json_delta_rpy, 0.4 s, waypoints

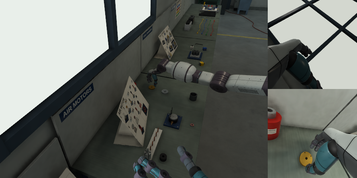R 927 -649 59, 1 0 -100, 77 -64 0, 59, tips 21 18 154, 34 97 155, 10 97 155. L 569 454 601, 79 -59 17, -50 -77 -39, 119, tips 21 14 152, 30 -130 154, 6 -130 154. Base. Camera 525 738 1003, 32 -75 -58, -93 -37 -2

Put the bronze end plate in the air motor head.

{"right": {"position": {"x": 5.1, "y": 0.3, "z": -41.9}, "rotation": {"roll": -0.1, "pitch": -0.1, "yaw": 0.0}, "thumb": {"thumb_x": 0.2, "thumb_y": 0.6, "thumb_z": 0.0}, "index": {"index_x": 0.0, "index_y": -0.1, "index_z": 0.0}, "middle": {"middle_x": 0.0, "middle_y": -0.2, "middle_z": 0.0}}, "left": {"position": {"x": 0.7, "y": 0.3, "z": -0.4}}, "base": {"forward": 0.0, "left": -0.1, "turn_left": 0.0}}
